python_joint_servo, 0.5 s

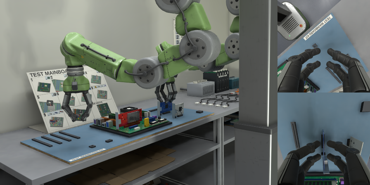R joints 8 6 52 46 132 131 -58, 561 -267 939, 0 0 -100, -100 -3 0, 15, tips 19 -15 147, 18 15 147, -18 15 146, -18 -15 146. L joints 20 -22 75 60 118 150 -30, 446 332 989, 0 0 -100, 62 79 0, 15, tips 18 16 147, 18 -16 147, -18 -15 147, -18 15 146. Torso joints 793. Base. Camera -551 967 1258, 72 -68 -16, -69 -72 -4
right.servo_j([0.144, 0.106, 0.901, 0.810, 2.310, 2.287, -1.007])
right.gripper.move(0.015)
right.move_thumb(0.019, -0.015, 0.147)
right.move_index(0.018, 0.015, 0.147)
right.move_middle(-0.018, 0.015, 0.146)
right.move_ring(-0.018, -0.015, 0.146)
left.servo_j([0.356, -0.386, 1.317, 1.055, 2.063, 2.620, -0.530])
left.gripper.move(0.015)
left.move_thumb(0.018, 0.016, 0.147)
left.move_index(0.018, -0.016, 0.147)
left.move_middle(-0.018, -0.015, 0.147)
left.move_ring(-0.018, 0.015, 0.146)
torso.move(0.793)
base.move(0.000, 0.000, 0.000)

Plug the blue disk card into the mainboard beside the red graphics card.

right.servo_j([0.144, 0.112, 0.869, 0.817, 2.334, 2.250, -0.983])
right.move_middle(-0.018, 0.015, 0.147)
left.move_middle(-0.018, -0.015, 0.146)
